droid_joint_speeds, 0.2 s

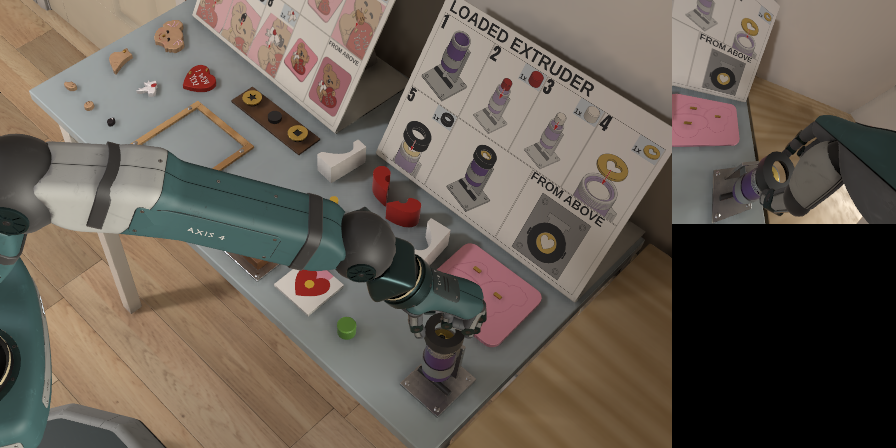R joints 16 25 87 30 0, 675 -158 161, 0 0 -100, 96 -27 0, 30, tips 15 16 124, 15 77 125, 6 45 63. Torso joints 476. Base. Camera 382 -665 1140, 17 58 -80, 96 -27 1

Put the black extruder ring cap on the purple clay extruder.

[0.00, 0.04, 0.08, -0.12, 0.00, 0.85, 0.000, 0.000, 0.000, 0.000, 0.000, 0.000, 0.000, 0.000, 0.000, 0.000, 0.000, 0.000, 0.00]
